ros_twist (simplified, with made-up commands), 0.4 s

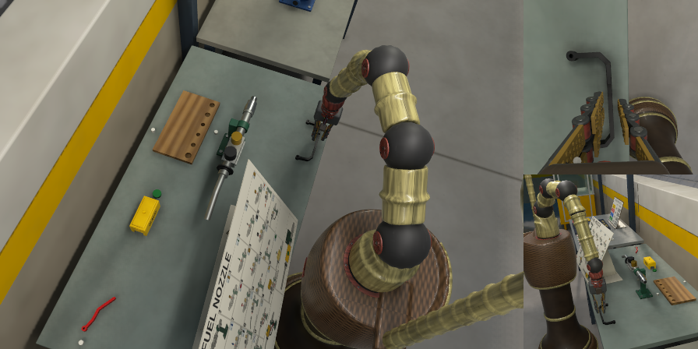R 230 -575 56, 0 0 -100, -100 8 0, 21. Base. Camera 366 435 1556, 2 -46 -89, -97 -23 9

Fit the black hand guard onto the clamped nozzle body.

twist: {linear: {x: 0.000, y: 0.002, z: -0.009}, angular: {x: 0.00, y: 0.00, z: 0.00}}
gripper: {position: 0.021}
cmd_vel: {linear: {x: 0.000, y: 0.000}, angular: {z: 0.000}}
